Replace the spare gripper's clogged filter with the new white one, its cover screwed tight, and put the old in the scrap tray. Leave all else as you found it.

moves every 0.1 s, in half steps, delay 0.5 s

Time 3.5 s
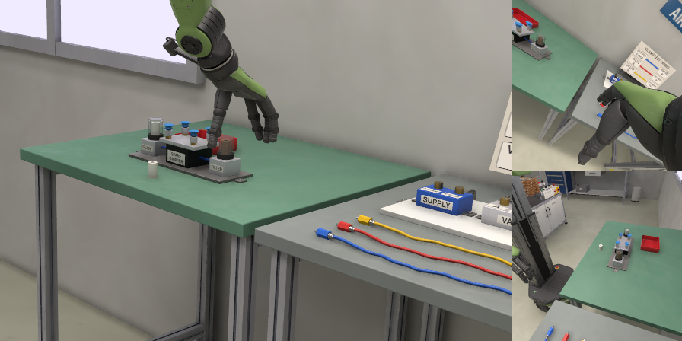C514 R494581621500600500574500567096t515488623i521606624m504606625r487607622e455474567

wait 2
Ri501500500r500489501
Ri502500500m501500500r500458494
Ri502500500m502500500r502437467
Rm502500500r503450448
Rr502478458
Rr501496479
Rr500499493
Rr500500495
B505500503
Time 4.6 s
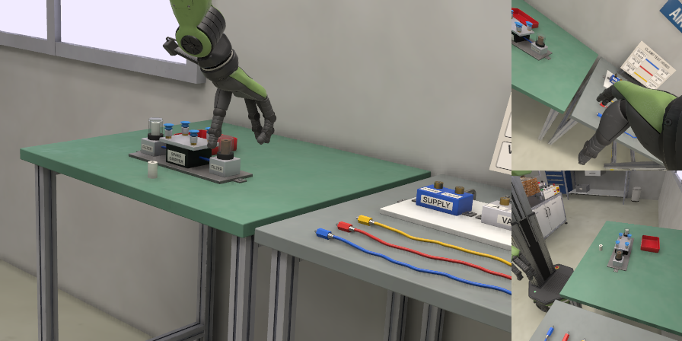C514 R494581621500600500574500567096t515488623i523605624m505606625r488550602e455474567

Rr500501498 B518500511
B534501521
R508504509 B546501530
R509506514 B552502533
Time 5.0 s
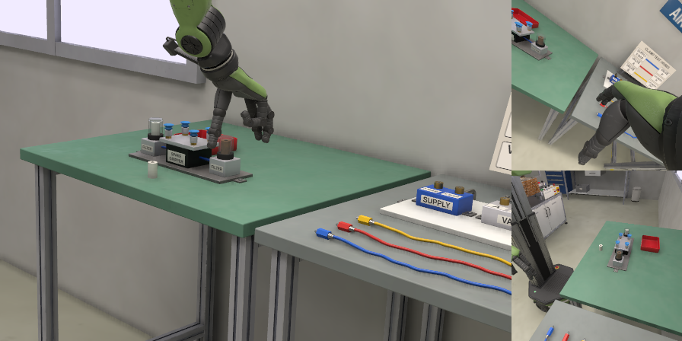C514 R494581621500600500574500567096t515488623i523606624m506606625r490539570e455474567

B551501531
B542501525
B526500516
R492494491
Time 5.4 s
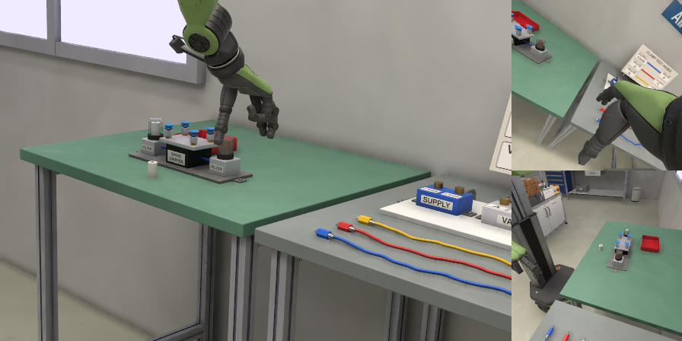C514 R501580633501600501571499570096t515488623i523606624m506606625r490540566e467474582

hold
hold
hold
hold
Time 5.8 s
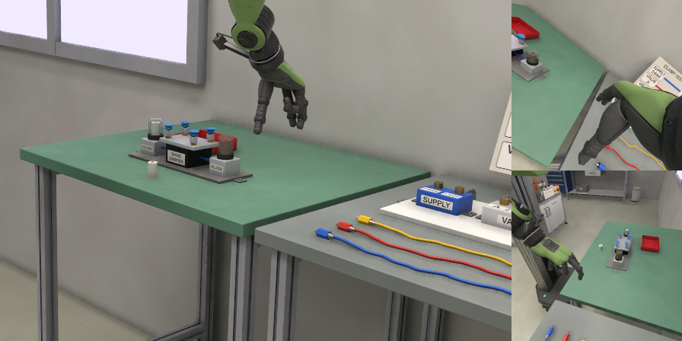C514 R515582663500600499565501576096t515488623i523606624m506606625r490540566e483474605

R499504513496498502500t500502501i500497501m500498500
R494502519493500505500t500510501i500487501m500490500
R487504534491508511500t500511501i500486501m500488500
R483508547494520513500t500514501i501489500m500488500
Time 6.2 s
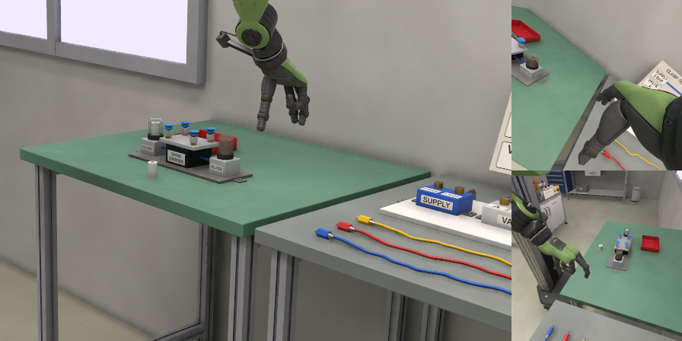C514 R514581663500600500565500576096t515488623i523606624m506606625r490540566e482474605

R494504532507540522500t500512500i501490500m500488500
R509496502525554527500t500511500i500496500m500489500
R522486466534552519500t500505500i500496500m500495500
R526482449537542509500t500505500i500498500m500498500
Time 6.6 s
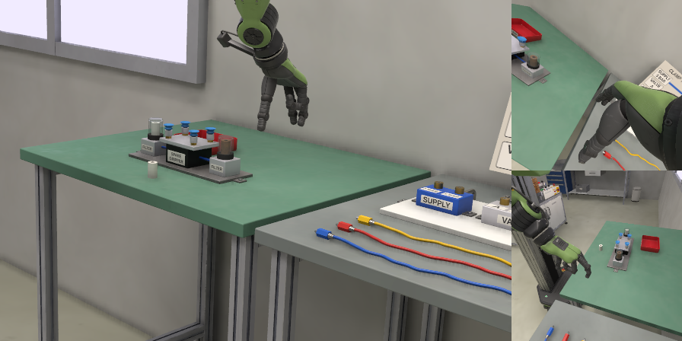C514 R514581666498600497565504576089t515494624i523596626m506600625r490540566e485470615

R518486452537534503500t501520498i499489499m500491498r500500498
R509496465538532502500t500505500i500498500m500497500r500500499
R499504480538530502500t500495500m500501500r500500501
R492510493539530504500r500500501
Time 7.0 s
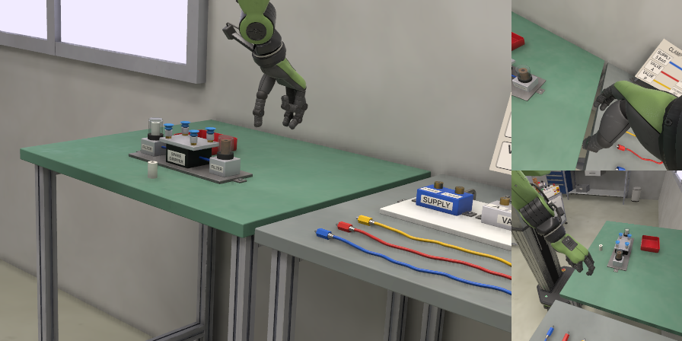C514 R513581671482598509584510554062t515509624i524586626m506585625r490540566e485470614

R485514505540528506500
R479518519542528507500
R474520536543526508500
R470520550543524508500
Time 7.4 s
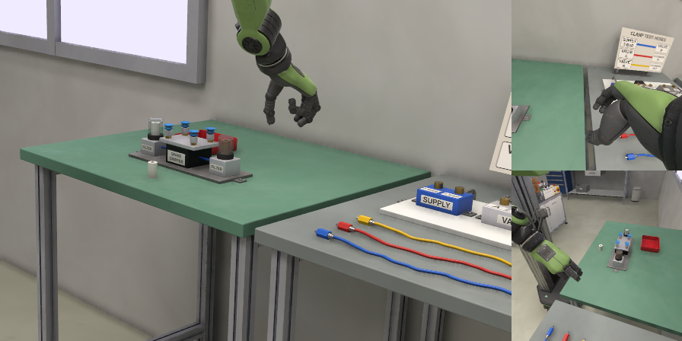C514 R517579662486590540595501532046t516519624i523580625m506580625r490540565e474487587

R468520562539526510500
R467518569537532516500
R465518573535546530500
R463518576534558543500
